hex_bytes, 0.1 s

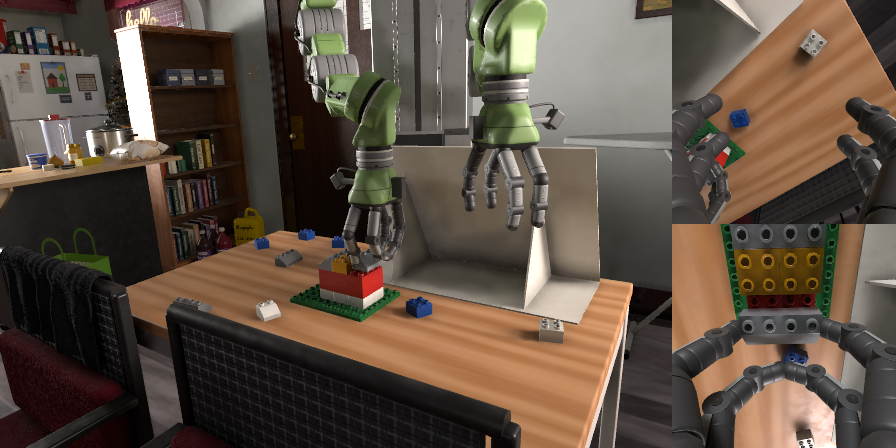R 56 260 772, 0 100 0, 61 0 79, 56, tips 19 -38 146, 18 34 146, -18 5 139, -18 -5 139. L 228 169 671, 0 100 0, 21 0 -98, 100, tips 18 58 147, 18 -58 146, -18 -57 147, -18 57 147. Base. Camera 358, -2 25 97, 100 6 0

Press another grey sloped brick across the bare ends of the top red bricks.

82C7FF815800800800AB9800800800800800800800800800800800800800800800800800800355800800800800800800800800800800800800800800800
